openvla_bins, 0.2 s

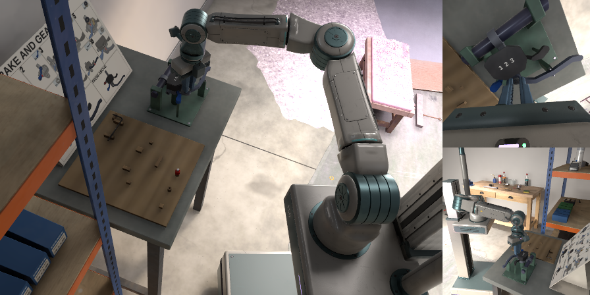R -100 -185 1244, -14 57 81, 72 -50 48, 12. Base. Camera 1861, 14 -58 -80

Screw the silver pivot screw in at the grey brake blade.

128 128 128 128 129 129 0 128 128 128
